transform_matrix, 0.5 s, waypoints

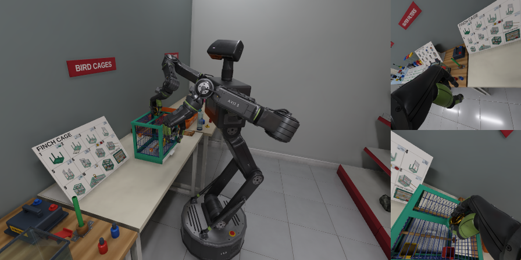R 422 -105 283, 5 -1 -100, 71 -70 4, 18, tips 14 29 124, 22 62 125, 3 63 125, -13 57 122, -28 58 110. L 376 411 352, -1 0 -100, -100 1 1, 10, tips 15 -29 125, 15 -64 126, 6 -43 74, -9 -40 66, -22 -39 60. Base. Camera 461 1068 691, -22 -88 -41, -97 22 5
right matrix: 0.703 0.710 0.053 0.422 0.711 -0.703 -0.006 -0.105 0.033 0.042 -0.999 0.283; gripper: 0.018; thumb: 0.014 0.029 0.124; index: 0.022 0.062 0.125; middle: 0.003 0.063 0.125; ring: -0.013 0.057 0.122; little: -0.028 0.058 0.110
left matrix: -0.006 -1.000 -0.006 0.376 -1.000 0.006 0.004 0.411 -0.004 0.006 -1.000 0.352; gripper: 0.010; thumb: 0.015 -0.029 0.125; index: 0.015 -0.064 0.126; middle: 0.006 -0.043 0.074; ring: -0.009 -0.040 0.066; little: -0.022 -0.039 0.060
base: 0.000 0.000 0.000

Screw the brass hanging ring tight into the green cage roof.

right matrix: 0.963 0.263 0.053 0.422 0.264 -0.964 -0.011 -0.107 0.048 0.025 -0.999 0.284; gripper: 0.004; thumb: 0.017 0.043 0.120; index: 0.021 0.052 0.122; middle: 0.004 0.058 0.123; little: -0.028 0.059 0.110
left matrix: -0.007 -1.000 -0.005 0.376 -1.000 0.006 0.003 0.411 -0.003 0.005 -1.000 0.353; thumb: 0.015 -0.028 0.125
